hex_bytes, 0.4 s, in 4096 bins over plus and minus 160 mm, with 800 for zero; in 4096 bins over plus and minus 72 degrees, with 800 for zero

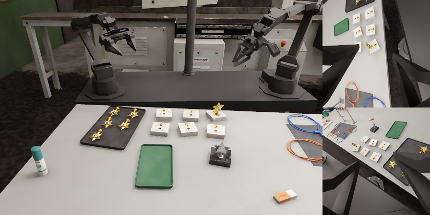R -139 270 957, 56 55 -61, -77 8 -63, 66. L 310 316 946, -60 76 -24, 35 52 78, 66. Camera 526, 0 49 87, 100 0 0

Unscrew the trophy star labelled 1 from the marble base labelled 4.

80080080080080080000081A74E8E67697DEB80000
